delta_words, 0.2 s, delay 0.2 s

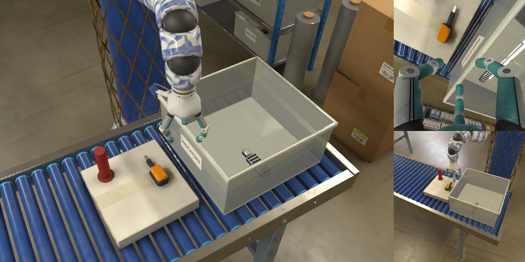R -25 781 721, 0 100 -1, 85 0 53, 70, tips 0 -43 147, 37 22 146, -37 22 146. Camera 1818, 1 73 68, 100 -1 0

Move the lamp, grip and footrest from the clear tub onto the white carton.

R right 113 up 4 away 30 tipaway 0 close 1t500499500i500500500m499500501
